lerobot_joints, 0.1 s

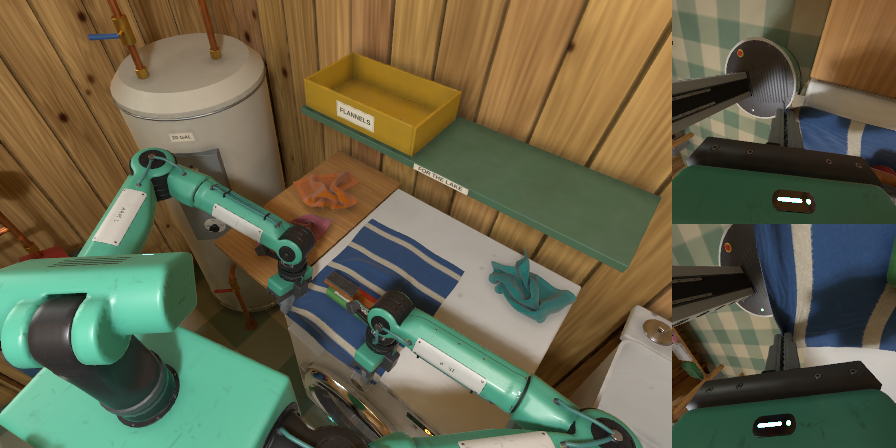R joints 73 61 -85 139 -85 89 3, 315 -217 24, -30 9 -95, 91 -27 -31, 2. L joints 95 21 -105 115 105 -81 -17, 395 35 25, -29 9 -95, 91 -27 -30, 3. Torso joints 579. Base. Camera 11 -306 899, 59 29 -75, 41 -91 -3
{"right_j1.pos": 73.2, "right_j2.pos": 61.0, "right_j3.pos": -84.8, "right_j4.pos": 138.7, "right_j5.pos": -84.7, "right_j6.pos": 88.7, "right_j7.pos": 3.4, "right_grip.pos": 2, "left_j1.pos": 94.7, "left_j2.pos": 21.3, "left_j3.pos": -105.0, "left_j4.pos": 114.6, "left_j5.pos": 105.4, "left_j6.pos": -81.1, "left_j7.pos": -17.1, "left_grip.pos": 2, "t1.pos": 578.9, "forward.pos": 0.0, "left.pos": 0.0, "turn_left.pos": 0.0}

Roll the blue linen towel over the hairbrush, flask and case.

{"right_j1.pos": 72.2, "right_j2.pos": 60.9, "right_j3.pos": -84.8, "right_j4.pos": 138.5, "right_j5.pos": -81.1, "right_j6.pos": 88.4, "right_j7.pos": 3.2, "right_grip.pos": 0, "left_j1.pos": 94.4, "left_j2.pos": 21.2, "left_j3.pos": -105.5, "left_j4.pos": 114.5, "left_j5.pos": 109.3, "left_j6.pos": -82.2, "left_j7.pos": -17.7, "left_grip.pos": 0, "t1.pos": 578.5, "forward.pos": 0.1, "left.pos": 0.1, "turn_left.pos": 0.0}
